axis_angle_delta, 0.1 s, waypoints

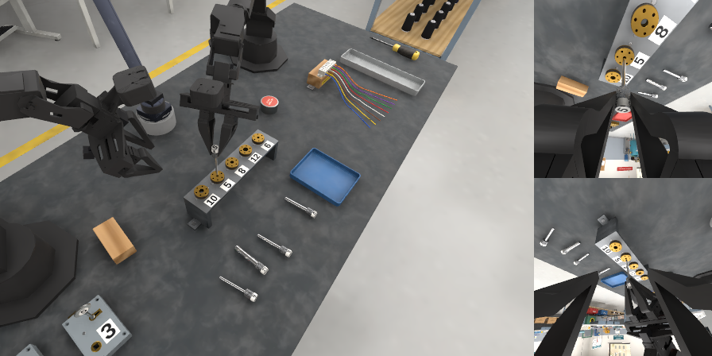R 228 -216 208, 31 47 -83, -82 58 2, 56. L 286 -112 160, 17 -52 -84, 96 29 1, 15. Camera 556 -455 637, -24 56 -79, 87 48 8

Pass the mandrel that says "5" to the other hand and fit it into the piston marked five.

right position: 0.0 0.0 0.0; rotation: 0.64 0.10 -0.76 0.5
left position: 0.0 0.0 -0.6; rotation: -0.01 0.27 0.96 0.5; gripper: 1.0
